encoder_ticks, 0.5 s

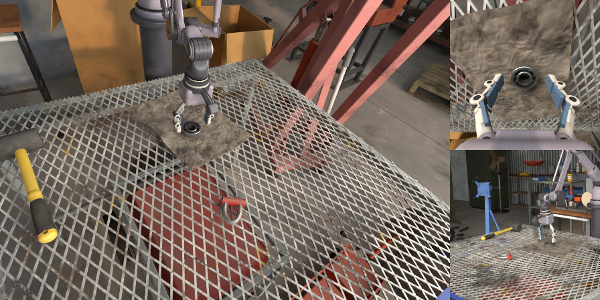R joints -32 48 156 0 94 -6, 367 232 46, -6 -4 -100, 62 -78 -1, 83. Camera 944 345 553, -70 -1 -72, -14 98 13
1681,2596,3821,2049,3118,1975,83

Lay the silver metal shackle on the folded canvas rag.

1673,2596,3626,2044,3078,2085,83
